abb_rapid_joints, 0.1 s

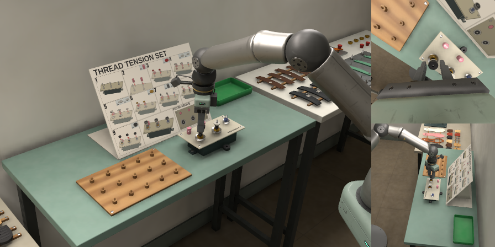R joints 10 45 -43 85 32 63 132, 504 -354 959, 0 0 -100, -19 -98 0, 35. Torso joints 517. Base. Camera 745 866 1685, -13 -85 -50, -99 13 4
MoveAbsJ [10.1,44.6,-42.6,85.3,32.2,62.8,131.5], vmax, fine, tool0;
g_MoveTo 34.6;
Set_torso [517.0];
Set_base [0.0,0.0,0.0];

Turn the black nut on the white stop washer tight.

MoveAbsJ [12.8,43.0,-37.8,85.4,28.2,61.4,112.6], vmax, fine, tool0;
g_MoveTo 34.4;
